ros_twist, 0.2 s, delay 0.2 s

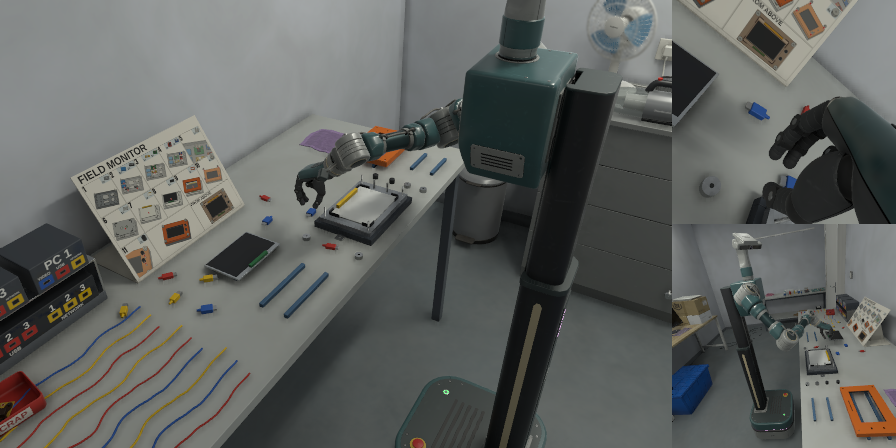R 538 7 904, 12 -1 -99, 99 -1 12, 20, tips 15 29 124, 24 64 126, 6 65 125, -10 40 66, -21 39 59. Base. Camera -195 1072 1715, 43 -70 -57, -86 -51 -2

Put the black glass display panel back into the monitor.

twist: {linear: {x: 0.035, y: 0.217, z: 0.001}, angular: {x: -0.02, y: -0.28, z: 0.04}}
gripper: {position: 0.020}
thumb: {thumb_x: 0.000, thumb_y: 0.000, thumb_z: 0.000}
index: {index_x: 0.000, index_y: 0.000, index_z: 0.000}
middle: {middle_x: 0.000, middle_y: 0.000, middle_z: 0.000}
ring: {ring_x: 0.000, ring_y: 0.000, ring_z: 0.000}
little: {little_x: 0.000, little_y: 0.000, little_z: 0.000}
cmd_vel: {linear: {x: 0.000, y: 0.000}, angular: {z: 0.00}}
